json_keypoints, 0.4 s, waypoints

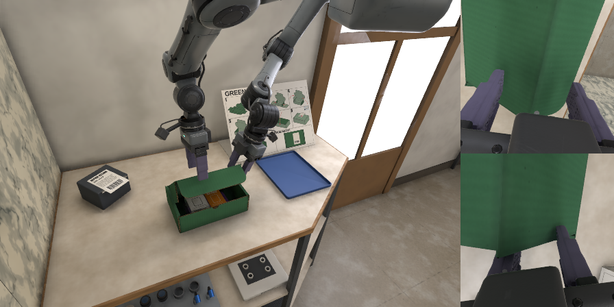R 328 98 921, 34 4 -94, 70 -68 23, 43. L 439 200 988, -9 16 -98, -50 85 18, 75. Base. Camera 308 796 1449, 5 -83 -56, -100 -8 3
{"right": {"points": [287.5, 93.5, 1034.0, 305.8, 119.5, 914.0, 350.4, 76.7, 928.3]}, "left": {"points": [450.0, 181.1, 1106.2, 414.9, 239.9, 996.8, 462.7, 159.6, 979.6]}, "base": [0.0, 0.0, 0.000]}

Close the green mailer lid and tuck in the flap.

{"right": {"points": [289.4, 91.2, 1033.0, 306.0, 118.8, 913.2, 350.5, 76.1, 926.1]}, "left": {"points": [448.8, 180.4, 1084.5, 412.2, 243.9, 978.3, 458.3, 163.7, 956.9]}, "base": [0.2, -0.3, 0.000]}
